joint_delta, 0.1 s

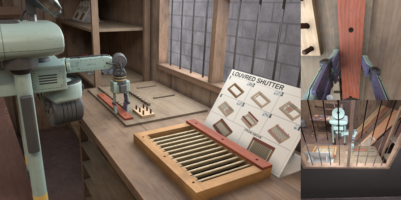R joints -101 99 81 116 -102 -94 73, 550 286 32, 0 0 -100, -100 0 0, 43. Torso joints 616. Base. Camera 56 -994 541, 43 84 -32, 89 -46 1

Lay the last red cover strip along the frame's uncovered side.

R501507485496487490500490 B500500500
